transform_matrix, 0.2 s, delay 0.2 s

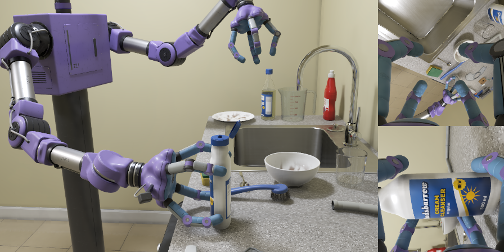R 871 -487 91, 97 24 -8, -23 67 -71, 137, tips 0 -80 179, 76 0 179, 0 76 179, -76 0 179. L 802 85 334, 32 -32 -89, 91 37 20, 84, tips 0 52 179, 52 0 179, 0 -52 179, -52 0 179. Camera 1146 -1214 444, -42 87 -26, 91 42 -4
right matrix: 0.113 -0.227 0.967 0.871 -0.704 0.668 0.240 -0.487 -0.701 -0.708 -0.084 0.091; gripper: 0.137; thumb: 0.000 -0.080 0.179; index: 0.076 0.000 0.179; middle: 0.000 0.076 0.179; ring: -0.076 0.000 0.179
left matrix: -0.268 0.907 0.325 0.802 0.872 0.372 -0.319 0.085 -0.410 0.198 -0.890 0.334; gripper: 0.084; thumb: 0.000 0.052 0.179; index: 0.052 0.000 0.179; middle: 0.000 -0.052 0.179; ring: -0.052 0.000 0.179

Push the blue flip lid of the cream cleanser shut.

right matrix: 0.112 -0.227 0.967 0.870 -0.704 0.668 0.239 -0.487 -0.701 -0.708 -0.085 0.091; gripper: 0.123; thumb: 0.000 -0.073 0.179; index: 0.068 0.000 0.179; middle: 0.000 0.068 0.179; ring: -0.068 0.000 0.179
left matrix: -0.268 0.907 0.325 0.801 0.871 0.372 -0.319 0.085 -0.410 0.197 -0.890 0.334; gripper: 0.085; index: 0.051 0.000 0.179; middle: 0.000 -0.051 0.179; ring: -0.051 0.000 0.179
